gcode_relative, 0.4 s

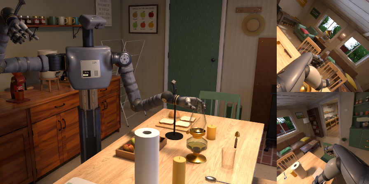R 496 -310 691, 33 69 -64, 92 -38 6, 96, tips 15 -12 123, 21 106 124, 4 106 125, -13 107 122, -28 104 102. L 596 526 309, 98 4 -17, 4 -100 0, 46, tips 15 -12 124, 20 -73 125, 4 -73 125, -12 -77 121, -27 -78 109. Camera 1838 -198 746, -93 28 -24, 29 96 0

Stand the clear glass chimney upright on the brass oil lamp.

T2 G91 G1 X0.5 Y0.1 Z-0.4 A0.0 B0.0 C0.0 S30.6
